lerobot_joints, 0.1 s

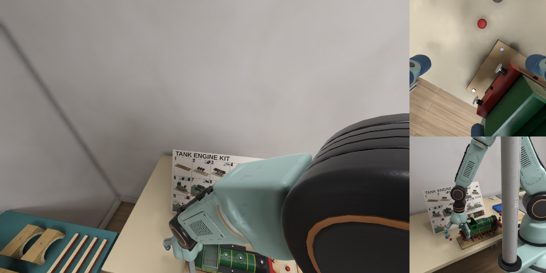R joints -52 18 132 -9 20 149, 200 312 83, 0 12 -99, 0 -99 -12, 112, tips 0 -63 147, 56 32 147, -56 32 147. Torso joints 256. Base. Camera 59 224 716, 77 12 -63, 16 -99 0
{"j1.pos": -51.9, "j2.pos": 17.6, "j3.pos": 131.7, "j4.pos": -8.5, "j5.pos": 20.0, "j6.pos": 148.9, "grip.pos": 79, "thumb_x.pos": 0.0, "thumb_y.pos": -63.5, "thumb_z.pos": 146.6, "index_x.pos": 55.6, "index_y.pos": 32.3, "index_z.pos": 146.5, "middle_x.pos": -56.2, "middle_y.pos": 32.4, "middle_z.pos": 146.9, "t1.pos": 256.2, "forward.pos": 0.0, "left.pos": 0.0, "turn_left.pos": 0.0}

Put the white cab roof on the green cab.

{"j1.pos": -52.4, "j2.pos": 12.2, "j3.pos": 131.5, "j4.pos": -7.2, "j5.pos": 25.8, "j6.pos": 147.7, "grip.pos": 65, "thumb_x.pos": 0.0, "thumb_y.pos": -54.2, "thumb_z.pos": 146.5, "index_x.pos": 44.9, "index_y.pos": 26.2, "index_z.pos": 146.5, "middle_x.pos": -46.4, "middle_y.pos": 26.5, "middle_z.pos": 146.9, "t1.pos": 256.2, "forward.pos": -0.1, "left.pos": 0.0, "turn_left.pos": 0.0}
